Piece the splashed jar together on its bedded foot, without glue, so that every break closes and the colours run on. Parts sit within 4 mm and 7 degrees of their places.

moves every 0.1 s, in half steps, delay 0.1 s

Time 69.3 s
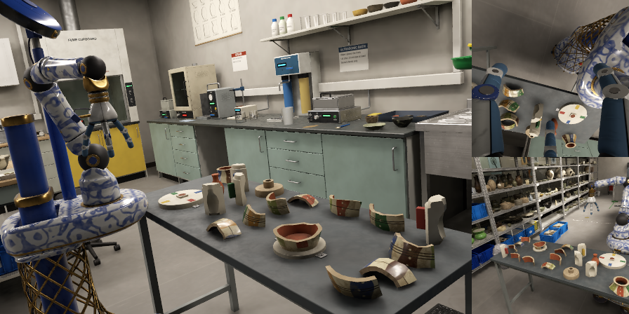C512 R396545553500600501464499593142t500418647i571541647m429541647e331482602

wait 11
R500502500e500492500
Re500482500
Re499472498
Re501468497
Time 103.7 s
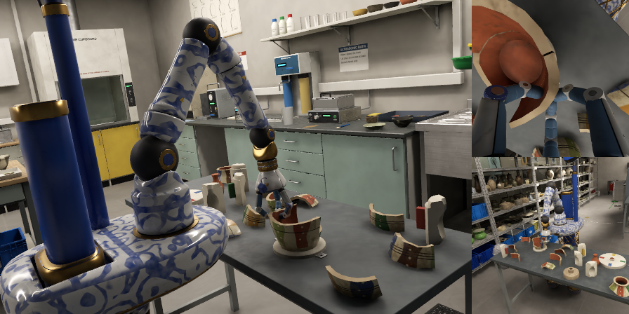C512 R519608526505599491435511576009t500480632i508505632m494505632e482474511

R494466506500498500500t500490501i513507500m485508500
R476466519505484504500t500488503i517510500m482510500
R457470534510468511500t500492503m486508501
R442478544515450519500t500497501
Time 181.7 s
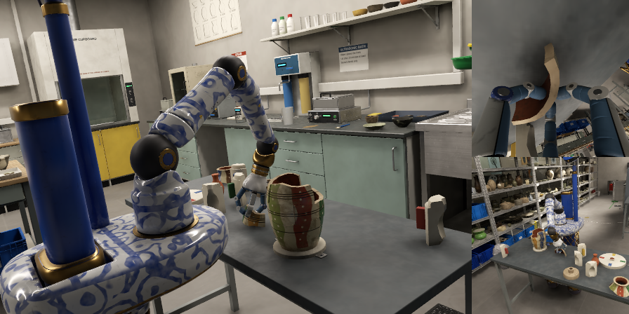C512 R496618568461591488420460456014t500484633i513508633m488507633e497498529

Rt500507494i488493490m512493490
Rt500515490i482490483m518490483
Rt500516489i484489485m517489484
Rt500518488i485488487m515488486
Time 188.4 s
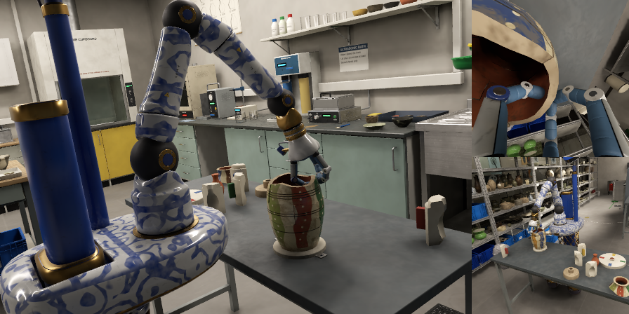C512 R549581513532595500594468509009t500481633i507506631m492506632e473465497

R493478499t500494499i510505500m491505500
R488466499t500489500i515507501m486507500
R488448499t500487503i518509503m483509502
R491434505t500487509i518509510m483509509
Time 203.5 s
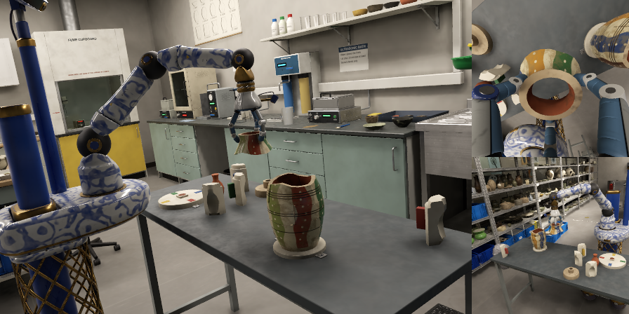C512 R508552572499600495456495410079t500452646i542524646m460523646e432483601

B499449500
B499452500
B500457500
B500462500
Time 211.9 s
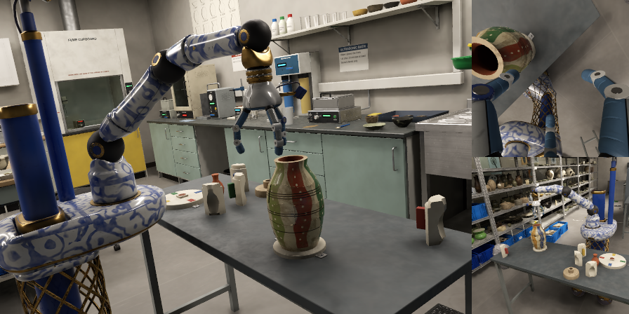C512 R513543476499600499432499426109t500437647i555532647m446531646e456489534

R493500486
hold
hold
hold
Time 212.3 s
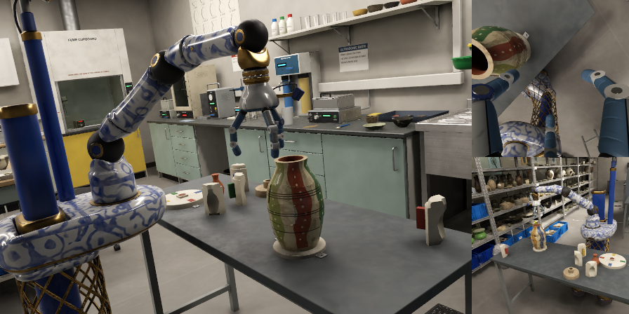C512 R511544473499600499431499427109t500437647i555532647m446531646e455489532

hold
hold
hold
hold
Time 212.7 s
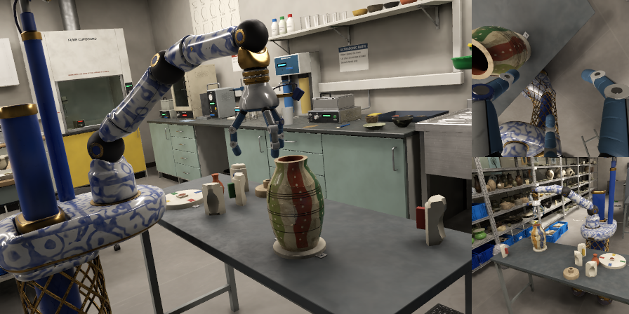C512 R511544473499600499431498427109t500437647i555532647m446531646e455489532

hold
hold
hold
hold
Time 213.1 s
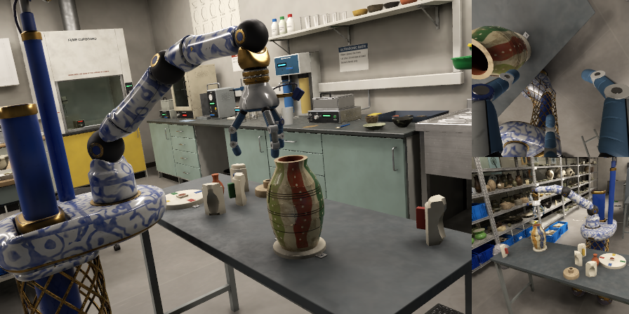C512 R511544473499600499431498427109t500437647i555532647m446531646e455489532

done
